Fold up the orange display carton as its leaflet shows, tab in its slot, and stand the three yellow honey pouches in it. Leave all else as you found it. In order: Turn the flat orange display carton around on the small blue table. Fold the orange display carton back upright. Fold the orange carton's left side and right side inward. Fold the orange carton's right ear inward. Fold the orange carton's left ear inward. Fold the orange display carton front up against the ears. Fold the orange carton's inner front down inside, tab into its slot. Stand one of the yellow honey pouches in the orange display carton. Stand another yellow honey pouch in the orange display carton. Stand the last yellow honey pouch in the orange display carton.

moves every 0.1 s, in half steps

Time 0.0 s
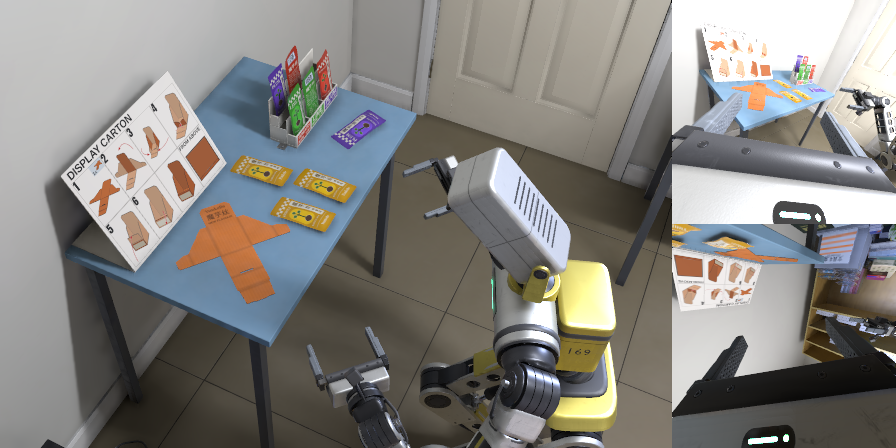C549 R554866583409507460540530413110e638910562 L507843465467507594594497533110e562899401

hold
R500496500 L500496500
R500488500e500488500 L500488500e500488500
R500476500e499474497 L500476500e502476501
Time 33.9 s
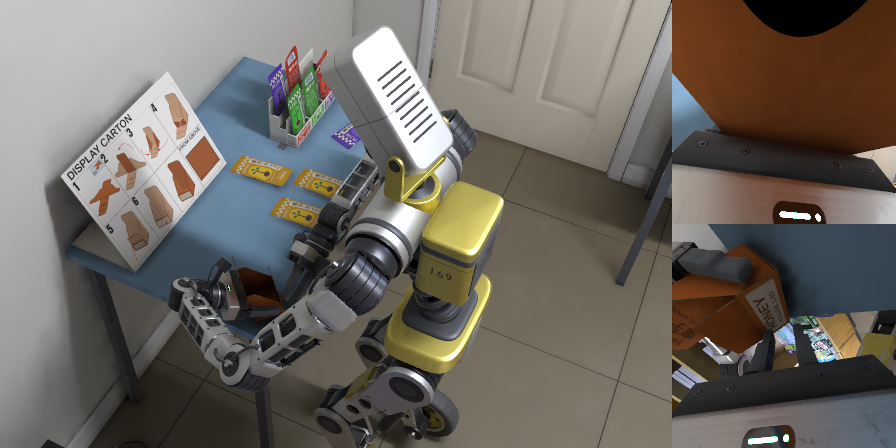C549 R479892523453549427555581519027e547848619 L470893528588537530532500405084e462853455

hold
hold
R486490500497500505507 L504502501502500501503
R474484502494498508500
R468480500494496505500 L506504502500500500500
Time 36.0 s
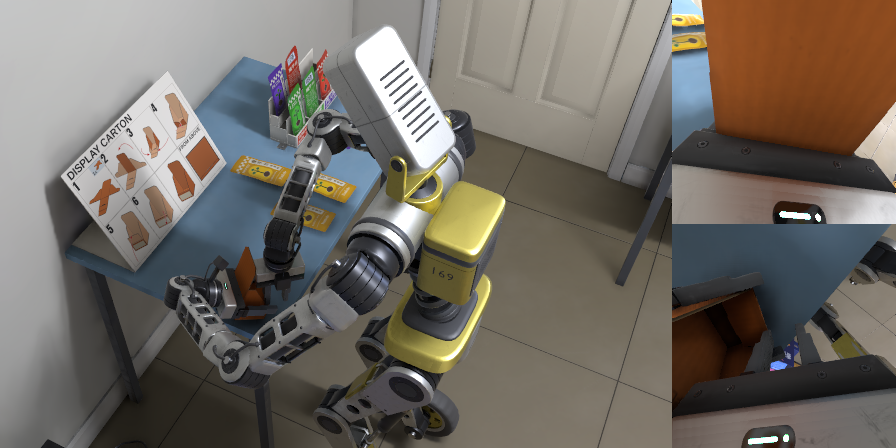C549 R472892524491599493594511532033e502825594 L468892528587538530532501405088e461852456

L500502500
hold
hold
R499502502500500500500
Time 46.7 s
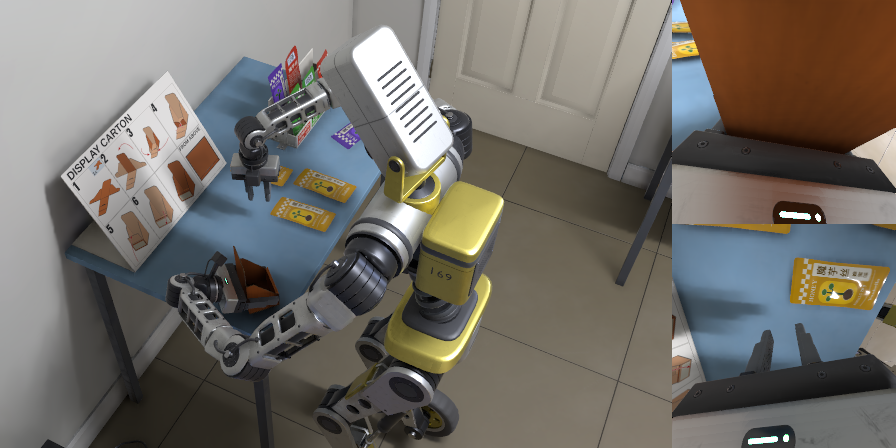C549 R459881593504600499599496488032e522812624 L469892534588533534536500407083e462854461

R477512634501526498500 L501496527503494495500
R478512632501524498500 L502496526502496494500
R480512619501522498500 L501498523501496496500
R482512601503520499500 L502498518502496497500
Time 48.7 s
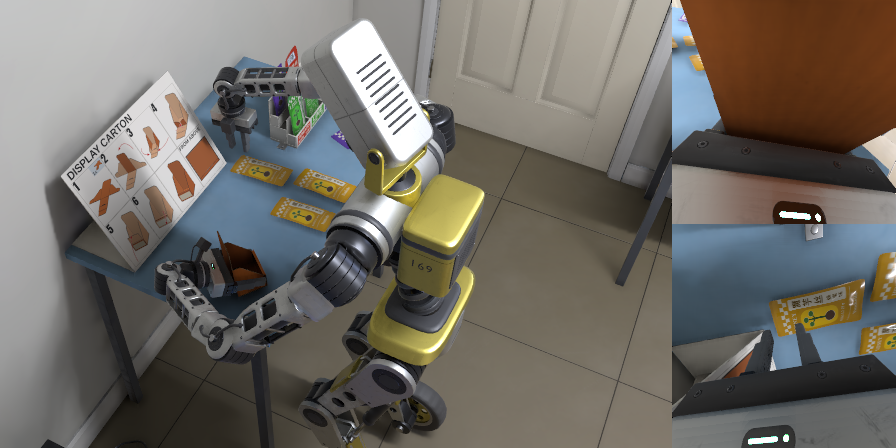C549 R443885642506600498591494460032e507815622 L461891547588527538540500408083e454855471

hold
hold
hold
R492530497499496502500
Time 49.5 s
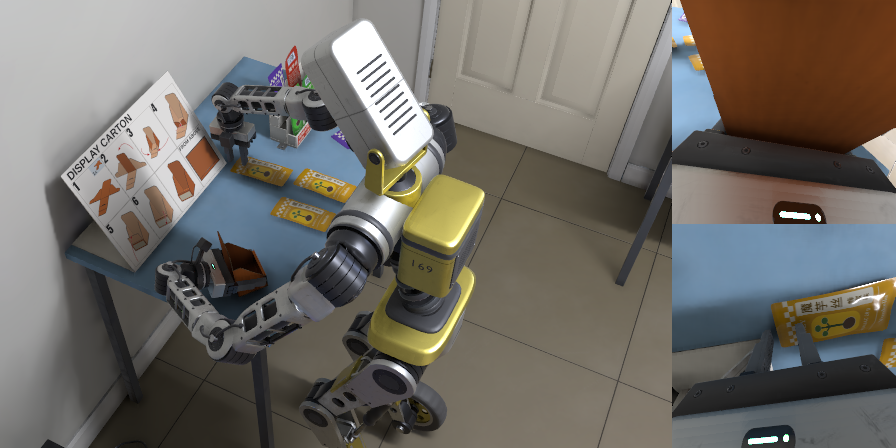C549 R441897642505600498592494462032e498822610 L461891547588527539540500408083e454855471

R501516498
R500506500
hold
hold
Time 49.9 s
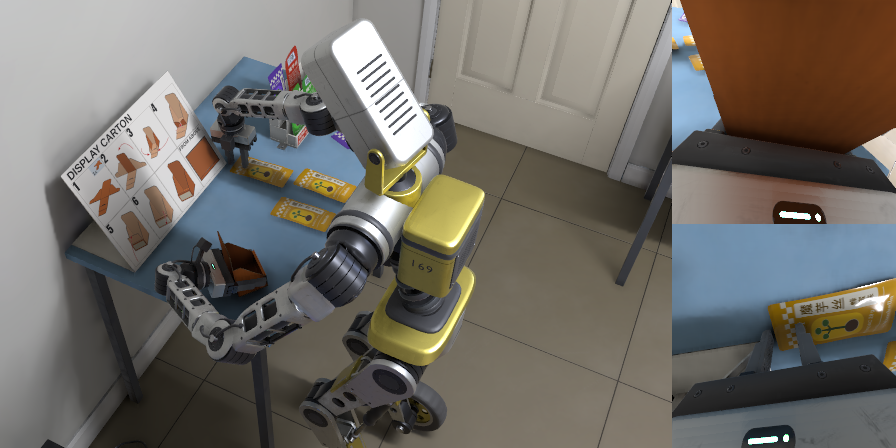C549 R441899642505600498592495462032e497823607 L461891547588527539540500408083e454855471

R500500500500500500468
hold
hold
hold
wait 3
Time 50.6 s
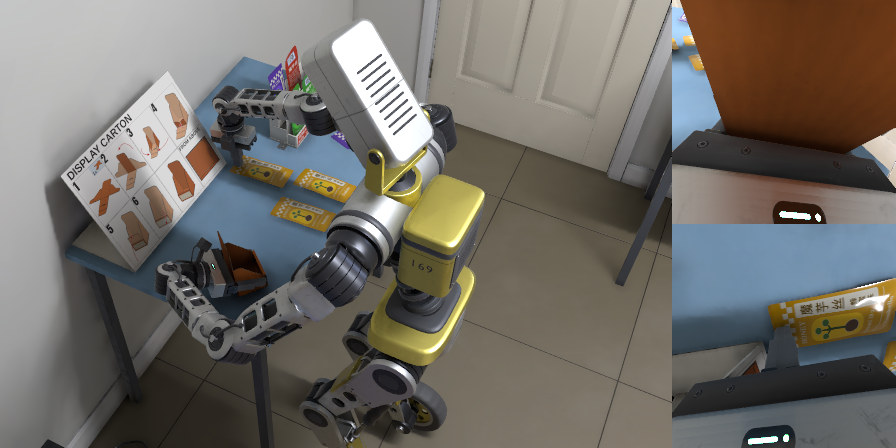C549 R441899642505600498592495462000e497823607 L461891547588527539540500408083e454855471

R502490501e523492537
R504476501
R511458498
R514438493
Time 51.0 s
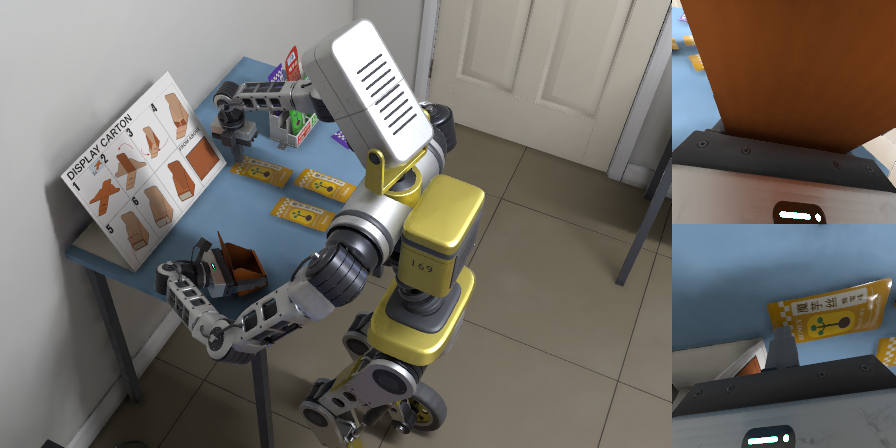C549 R442896642505600498592495462000e504820618 L461891547588527539540500408083e454855471

R524422490
R536412486
R545408470500496500500
R550410444497490501500
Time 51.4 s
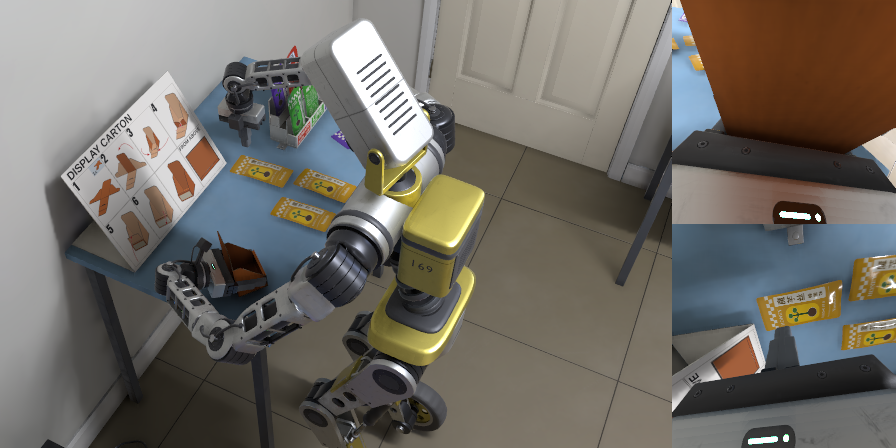C549 R449876638504600499593495463000e518809632 L461891547588527539540500408083e454855471

R550414423497484501500
R547416409500480500500
R542420403500478500500
R533430402497476501500
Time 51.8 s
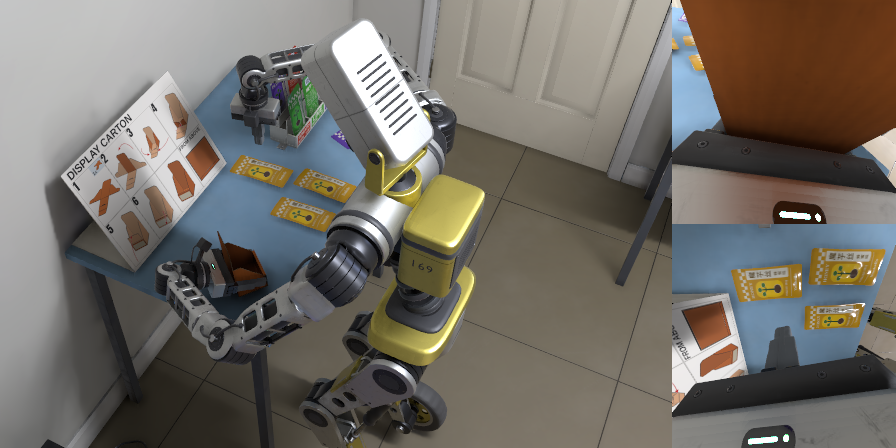C549 R460858619503600500597497477000e528801638 L461891547588527539540500408083e454855471

R524442405497476501500
R515458406498476499500
R510472407498474499500
R506486405499474502500
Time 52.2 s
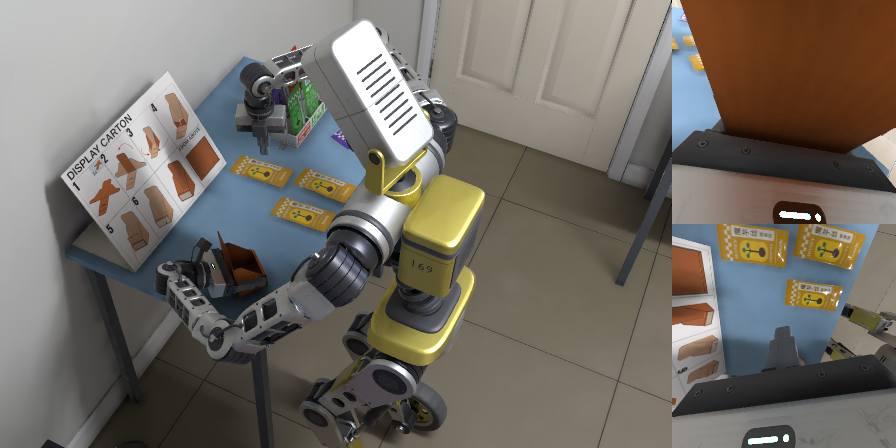C549 R464848599503600500600497495000e524797636 L461891547588527538540500408083e454855471

R506492405499474502500
R506496405499474502500
R507496408499476502500
R506496412499476502500
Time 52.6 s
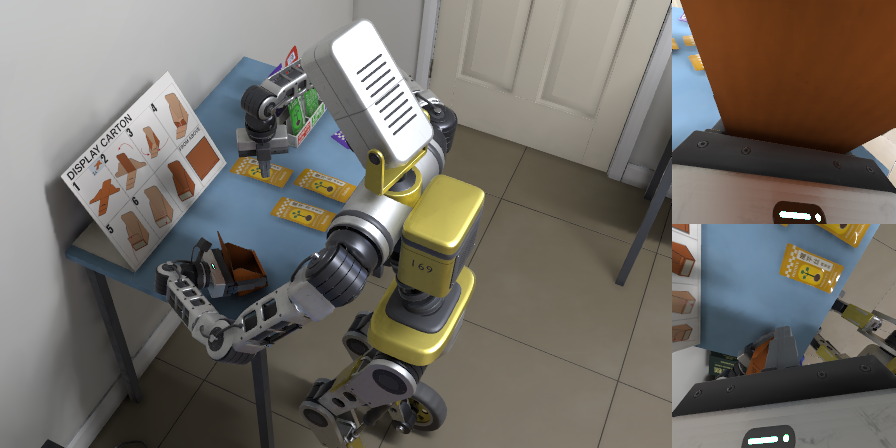C549 R465847578501600500599499514000e514797630 L461891547588527538540500408083e454855471

R505496418499476502500
R505496428499480502500e458490462
R506496438500484500500
R505498450500488500500
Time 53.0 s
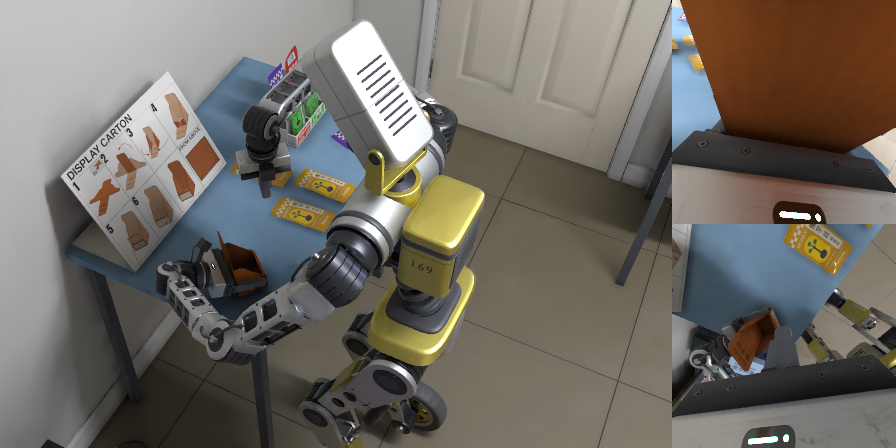C549 R467846562501600500596499529000e505795622 L461891547588527538540500408083e454855470

R503498461499490502500
R502498465499490502500
R502498468500490500500
R502498465500490500500
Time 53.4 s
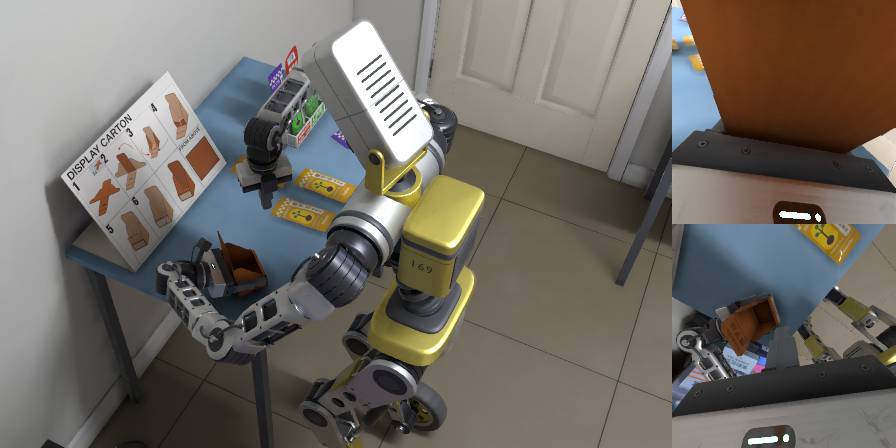C549 R467846554500600500593500537000e501795617 L461891547588527539540500408083e454855470

R501498470499492502500
R501500484
hold
hold
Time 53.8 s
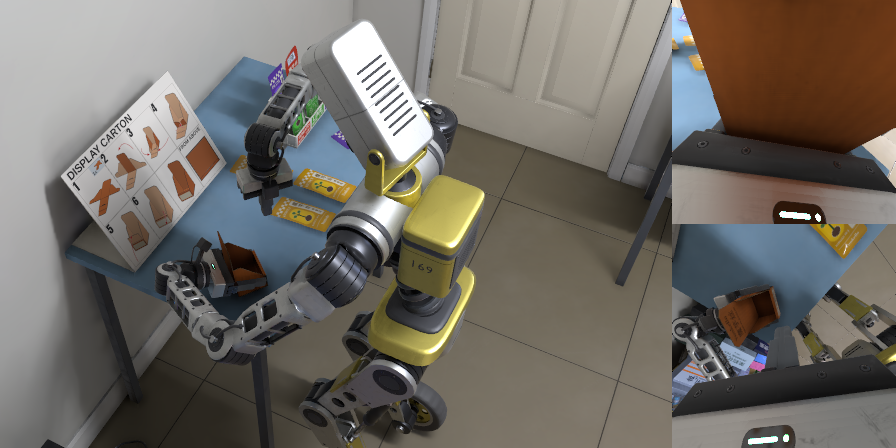C549 R467846550499600500592501540000e499794615 L461891547588527539540500408083e454855470

hold
hold
B503500500
B506500500
B507500500
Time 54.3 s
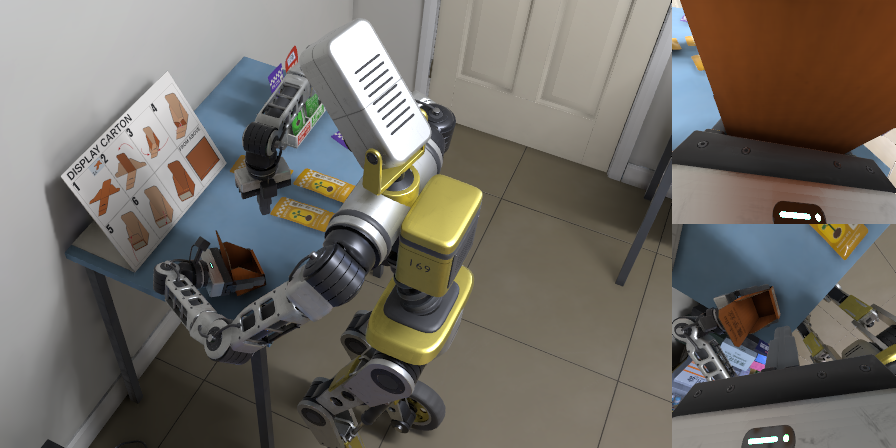C549 R466846550499600500592501540000e498794615 L460891547588527539540500408083e453855471

B505500500
hold
hold
hold
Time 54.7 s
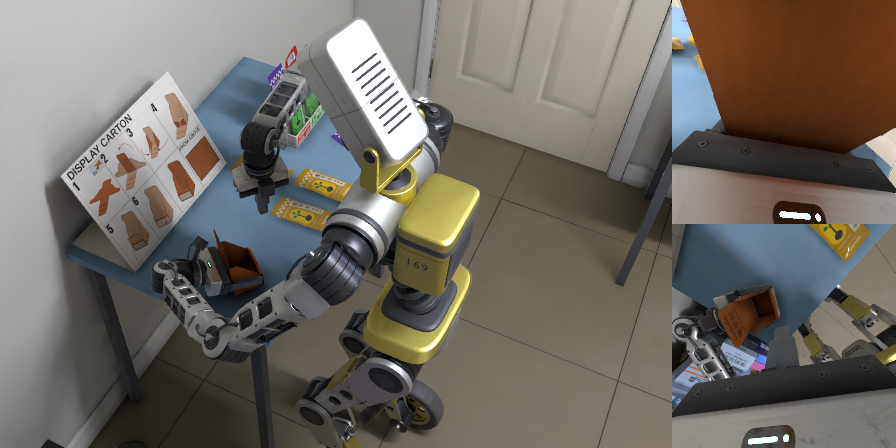C549 R465846551499600500592501540000e497794616 L458891548588527539540500408083e452855472

hold
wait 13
R499502509500502500532
R485506555500514500500
R471512603499526497500
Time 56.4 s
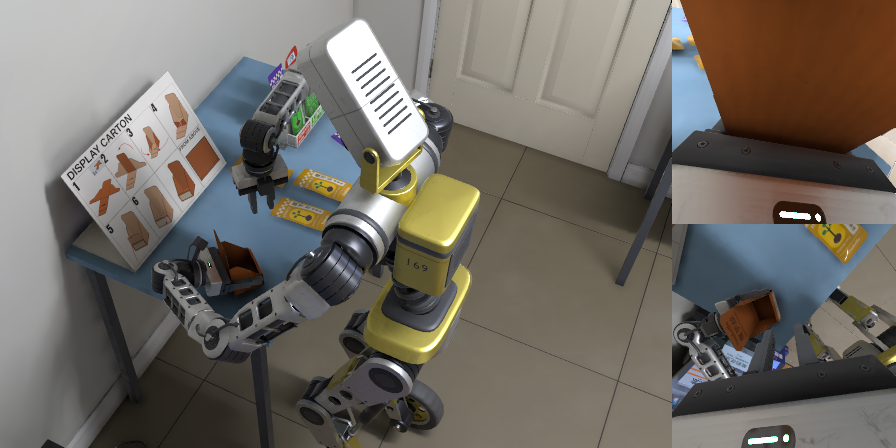C549 R465846553499600500592501538028e499795619 L458891548588527539540500408083e452855471

R467520627499532497500
R467526627499532497500
R466532625501532498500
R467538623501530498500
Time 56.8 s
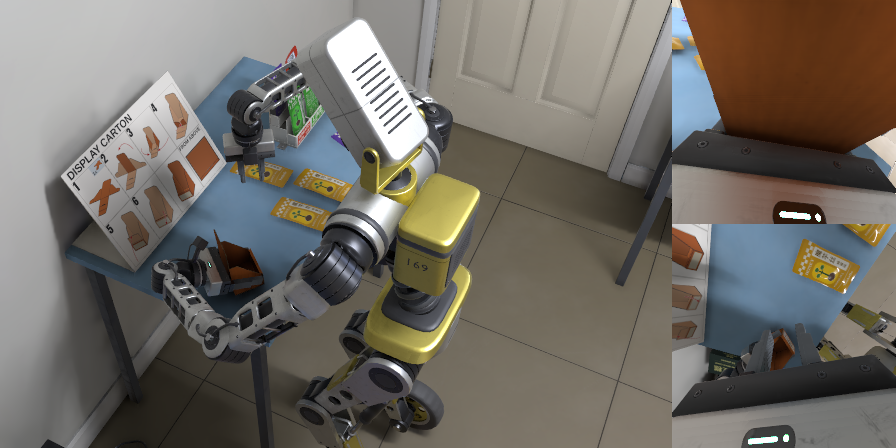C549 R457850580501600499599499515032e511799630 L458891548588527539540500408083e452855471

R468546621501530498500
R468550618501530498500
R470558615501530498500
R470564612501528498500
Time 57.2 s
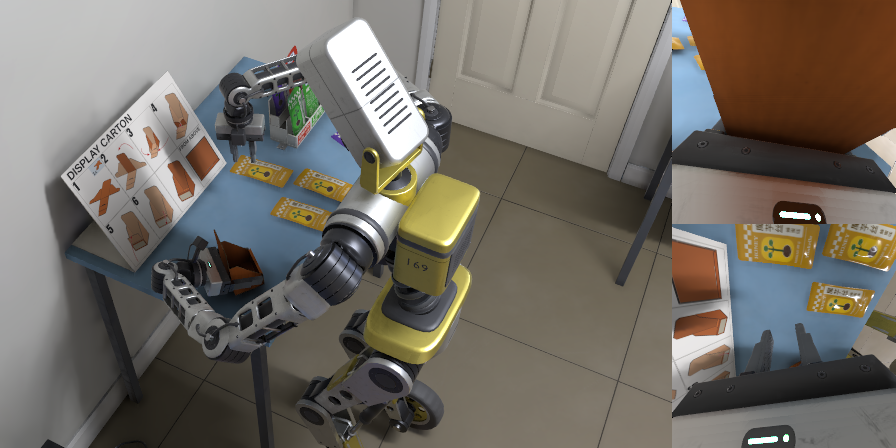C549 R450863610503600499599497489032e516804634 L458891548588527539540500408083e452855471

R469568610501526498500
R470570605501526498500
R474570591501524498500
R477562576501520498500
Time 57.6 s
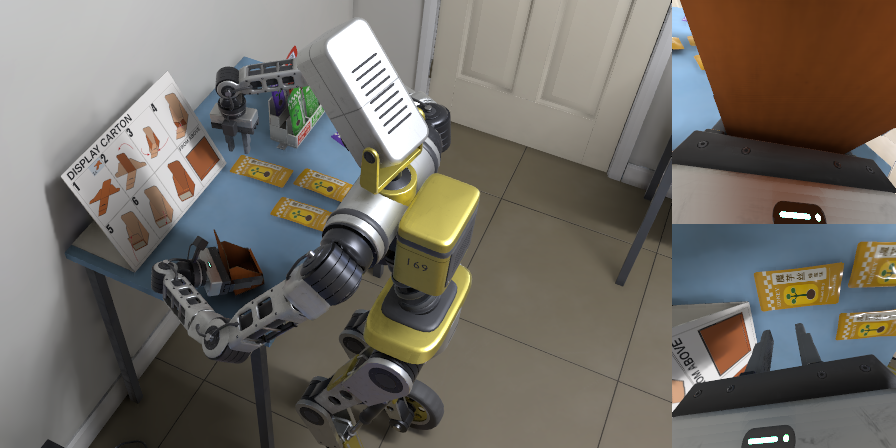C549 R444876631505600498596495472032e512811630 L458891548588527539540500408083e452855471

R482548555502514501500
R485532536502510501500
R490516518
hold
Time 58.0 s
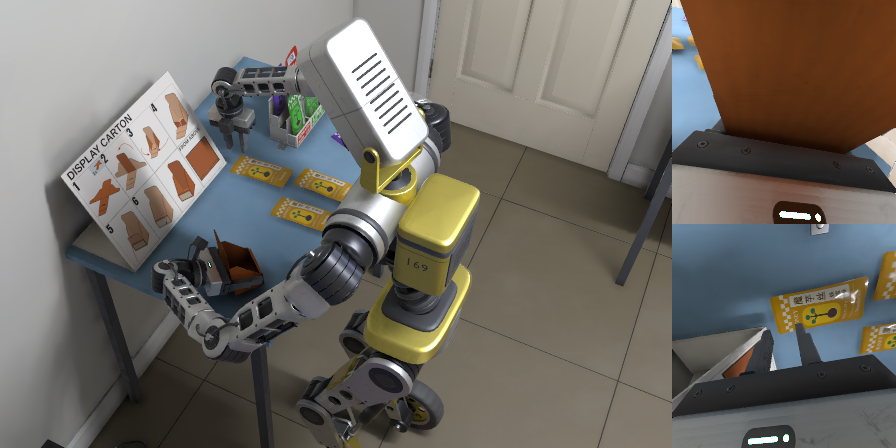C549 R441885642505600498592494462032e506815625 L458891548588527539540500408083e452855471

R498500499
hold
R498506499
R497530498500502500500
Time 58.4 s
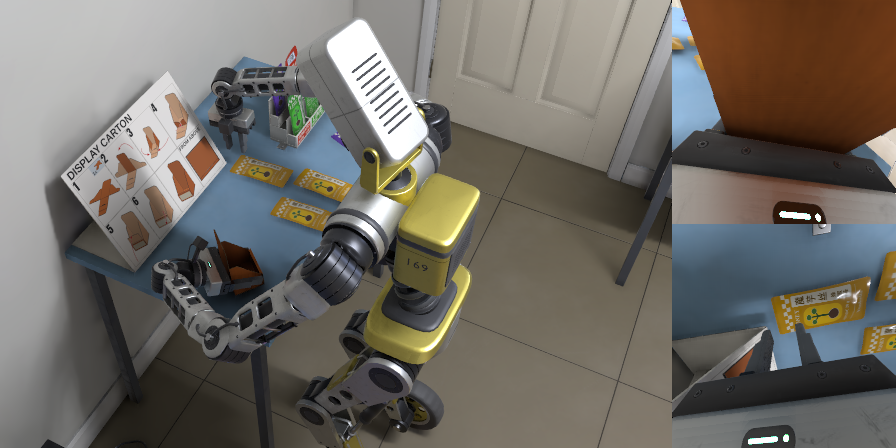C549 R441886642505600498593495462032e506816625 L458891548588527539540500408083e452855472

R497554498
R498560499
R500550500
R500536500
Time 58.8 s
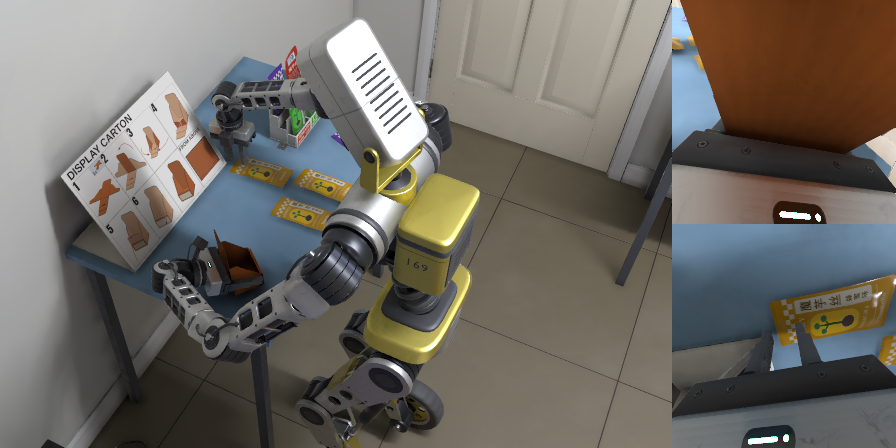C549 R440896642505600498592494462032e502822619 L458891548588527539540500408083e452855472

R500524500
hold
hold
hold
hold
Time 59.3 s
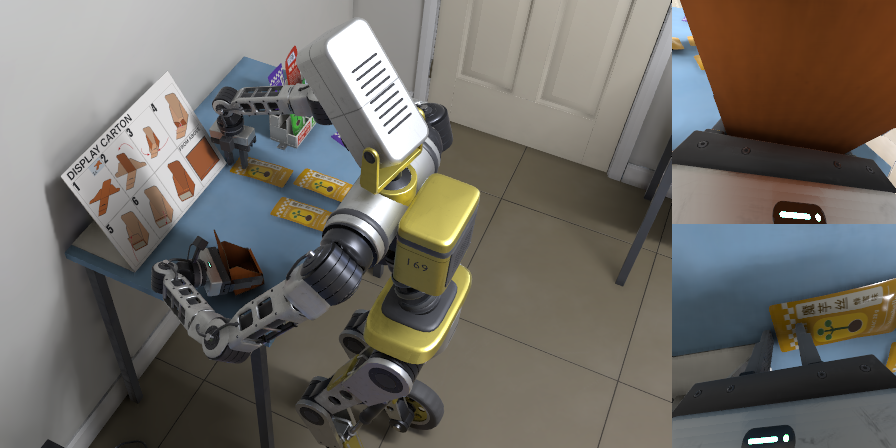C549 R440900642505600498592494462032e501823617 L458891548588527539540500408083e452855472

R500500500500500500468
R500502500
hold
hold
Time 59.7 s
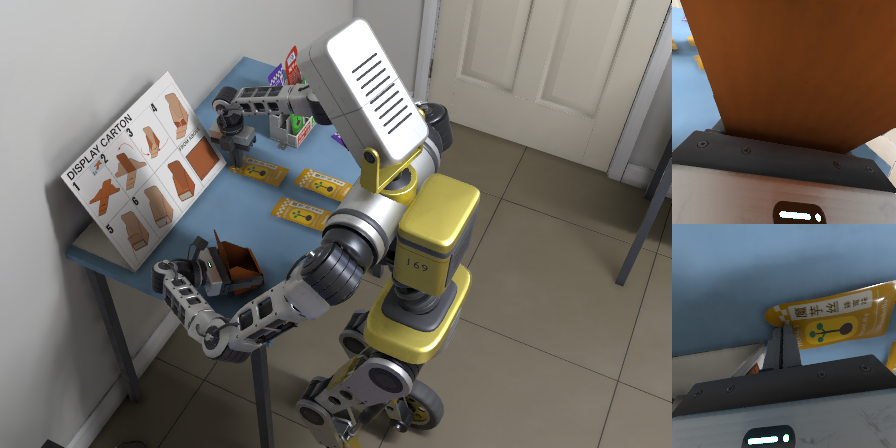C549 R440900642505600498592495462002e501823616 L459891548588527539540500408083e452855472

hold
hold
hold
hold
R501486498
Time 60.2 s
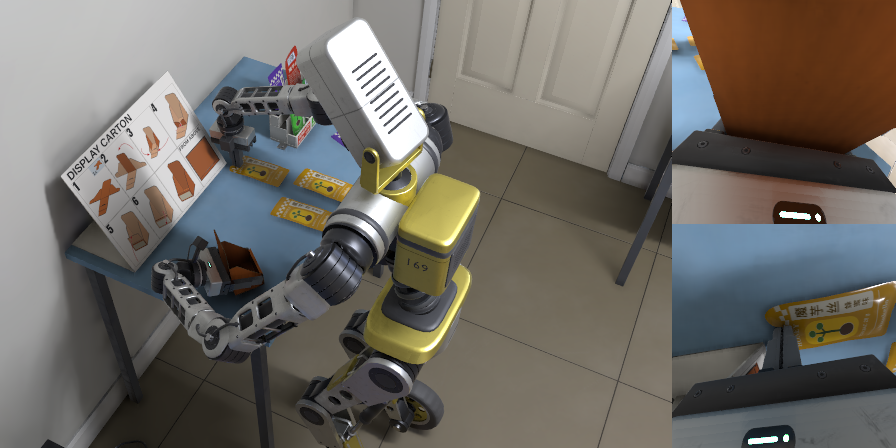C549 R440900642505600498592495462002e501823616 L458891548588527539540500408083e452855472

R505468496
R512446496
R519428494
R531414487
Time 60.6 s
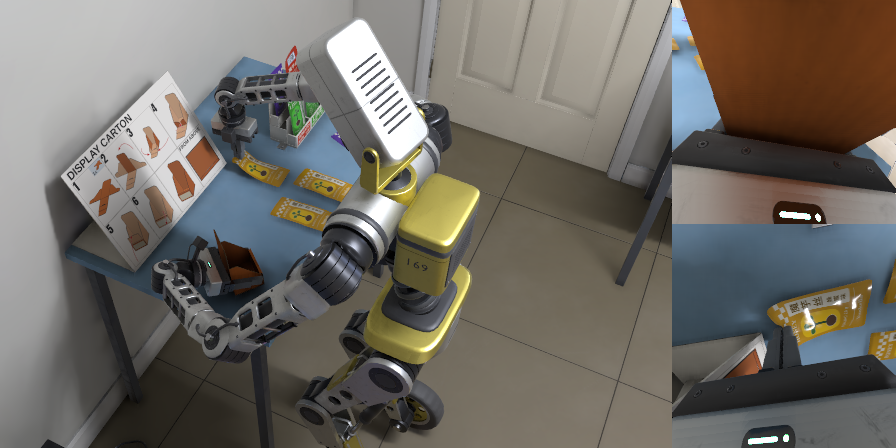C549 R443890641505600498592495462002e508817626 L458891548588527539540500408083e452855472

R541408479
R549404456500494500500
R553404429500486500500
R549410410497480501500e547454527
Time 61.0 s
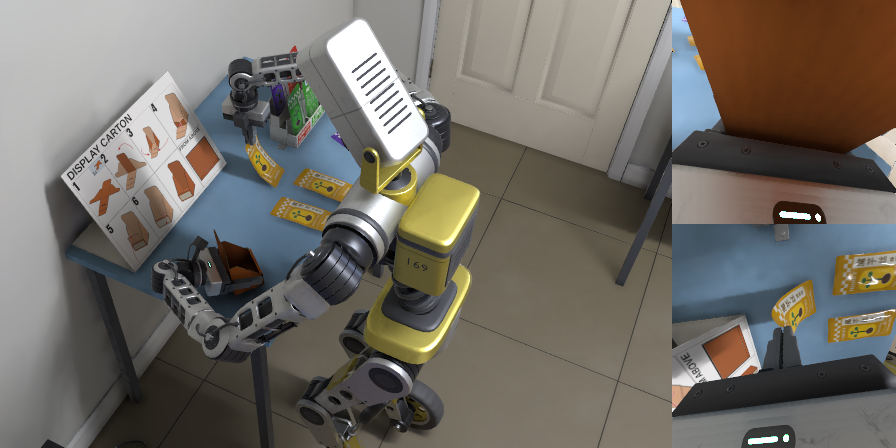C549 R453869631504600499594496466002e522807637 L458891548588527539540500408083e452855472

R545416402497478501500
R536426401498476499500
R525436403498474499500
R514452405499474502500
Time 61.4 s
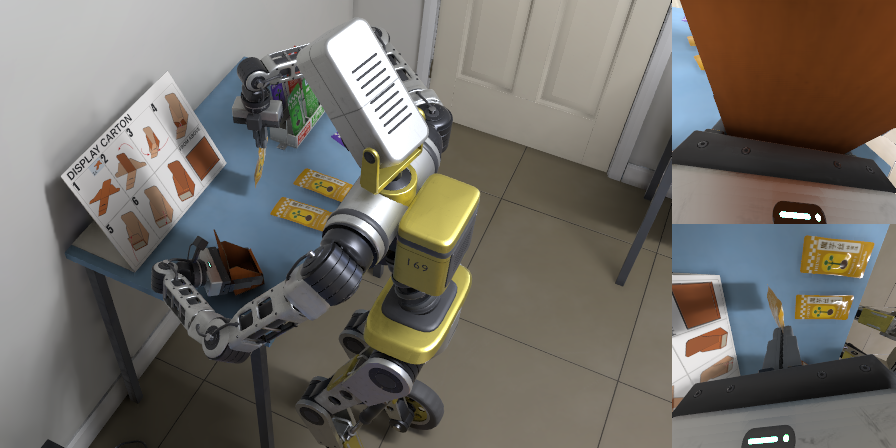C549 R461854613503600499598497481002e526799639 L459891548588527538540500408083e452855472

R509466409499474502500
R506480410500474500500
R504490409499474502500
R504494409499474502500
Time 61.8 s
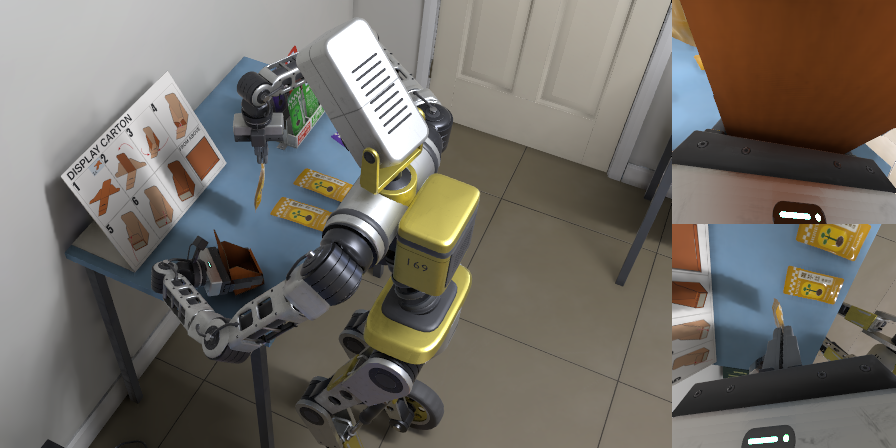C549 R463848590502600500600498503002e518797635 L458891548588527539540500408083e452855471

R504494409499474502500
R505494411499476502500
R504494416499476502500e454490464
R505496426499478502500e460486466
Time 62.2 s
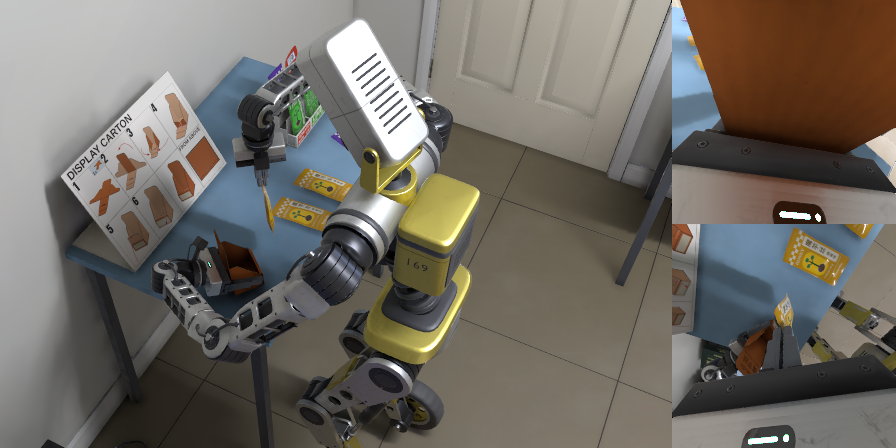C549 R464847571501600500598499521002e508796628 L458891548588527538540500408083e452855471

R505496436499482502500e463496465
R503496449500486500500e472498474
R501498460500488500500
R502498465499490502500
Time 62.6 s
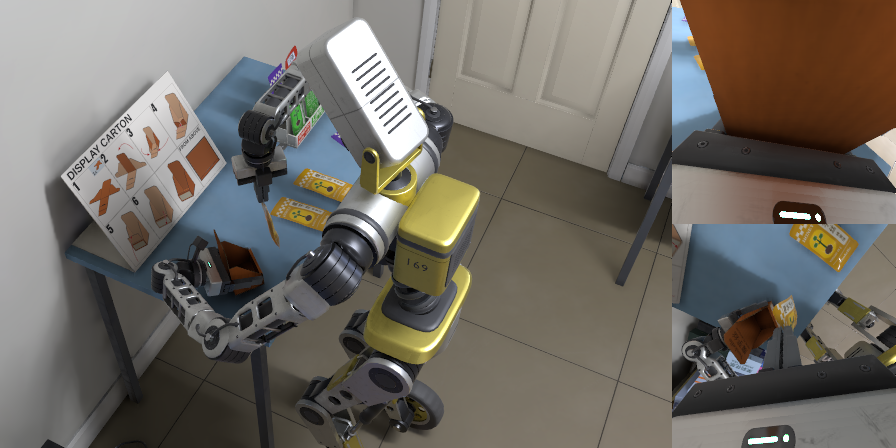C549 R465846559501600500595499533002e501795621 L458891548588527539540500408083e452855472

R502498468499490502500
R501498467500490500500
R501498467500490500500
R502498479
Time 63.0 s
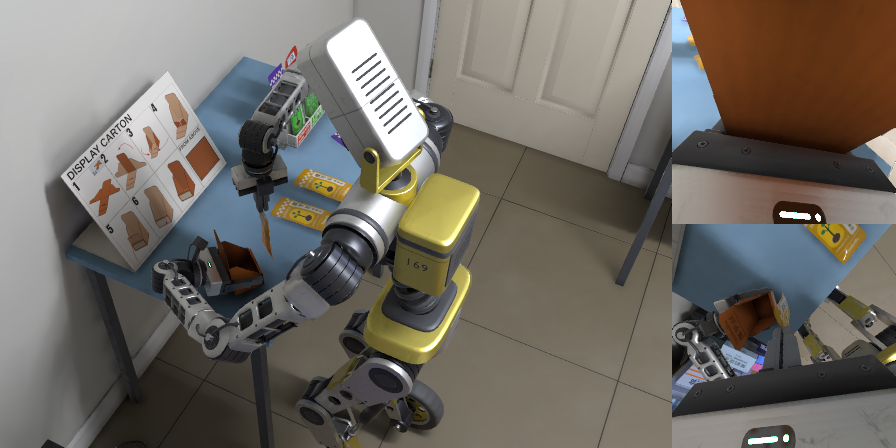C549 R465846552500600500592500540002e497794616 L458891548588527539540500408083e452855472

hold
hold
hold
hold
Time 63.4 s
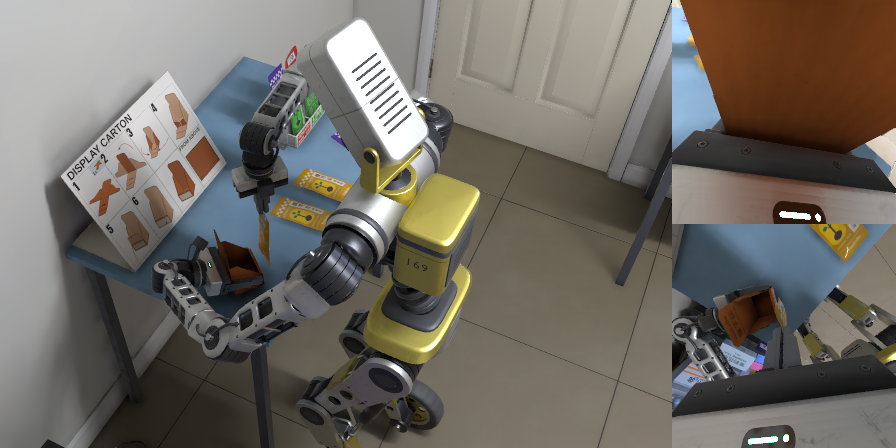C549 R465845551500600500592500540002e496794616 L458891548588527539540500408083e452855472

R500500500
hold
hold
hold
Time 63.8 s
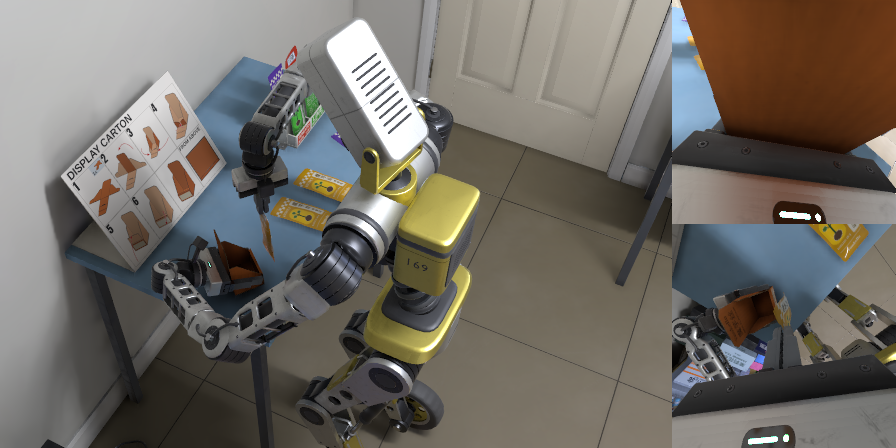C549 R465846551500600500592500540002e496794616 L458891548588527539540500408083e452855472

hold
hold
hold
hold
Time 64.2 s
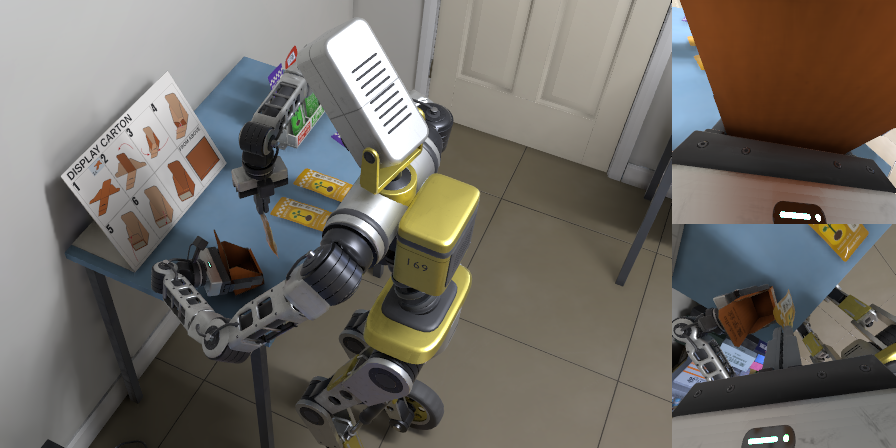C549 R465846551500600500592500540002e496794616 L458891548588527539540500408083e452855472

hold
hold
hold
hold
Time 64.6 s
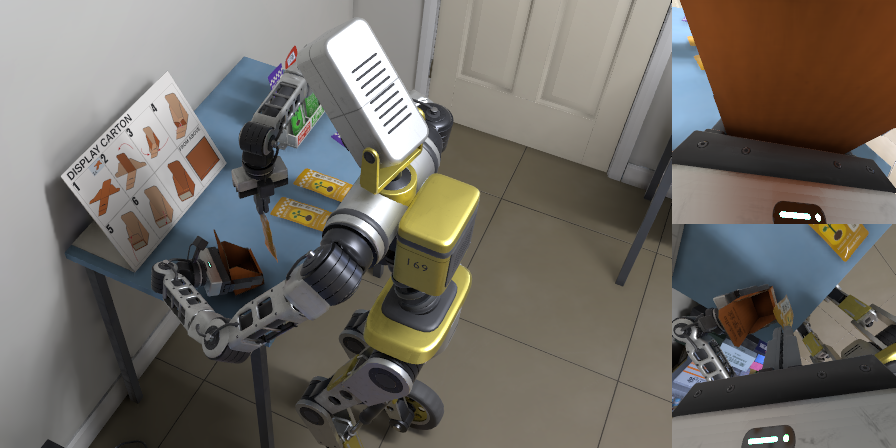C549 R465846551500600500592500540002e496794616 L458891548588527539540500408083e452855472

hold
hold
hold
hold
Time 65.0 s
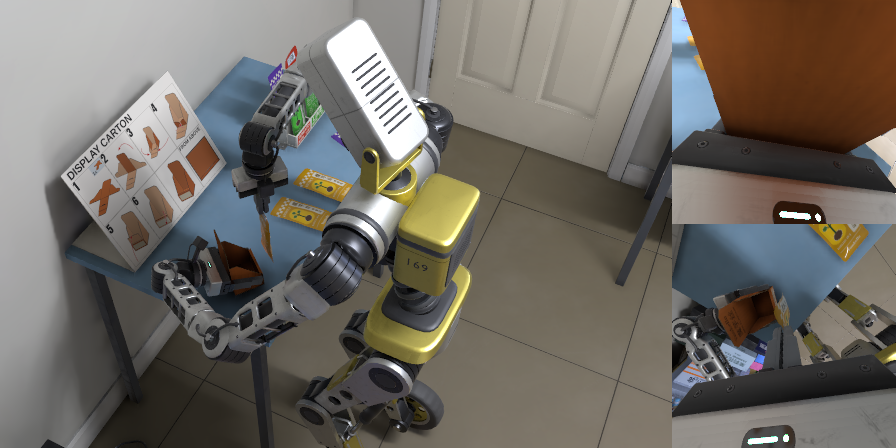C549 R465846551500600500592500540002e496794616 L458891548588527539540500408083e452855472

hold
hold
hold
hold
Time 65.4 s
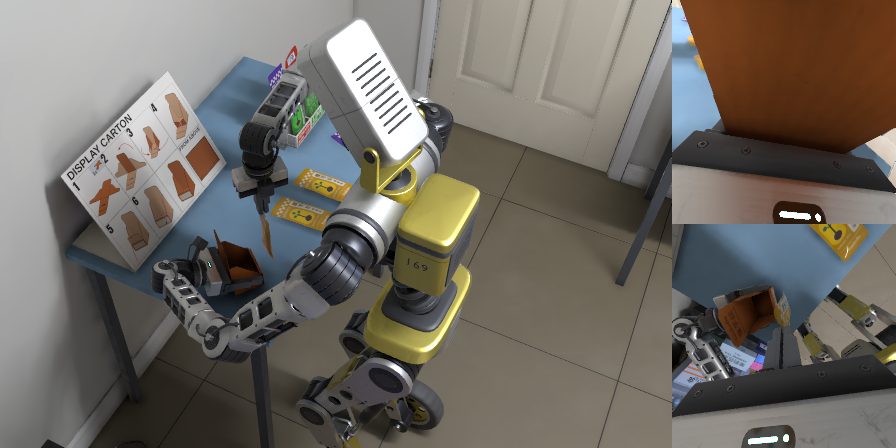C549 R465846551500600500592500540002e496794616 L458891548588527539540500408083e452855472

hold
hold
hold
hold
